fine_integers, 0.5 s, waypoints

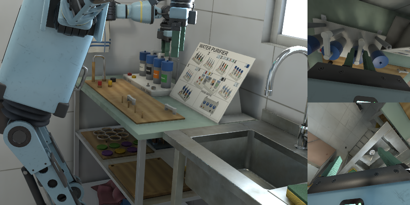R 334 -371 353, -1 0 -100, 42 91 0, 110. L 556 515 184, 1 0 -100, 21 -98 0, 26. Base. Camera -36 -1508 543, 25 93 -28, 97 -24 6
33367,-37086,35287,-6782,-30622,18,11000,55575,51463,18406,-31227,-3245,-102,2571,0,0,0

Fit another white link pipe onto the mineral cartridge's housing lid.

33414,-37105,35275,-6784,-30631,-91,11000,55066,48489,21786,-31284,-3157,-111,2871,-13,-37,-2
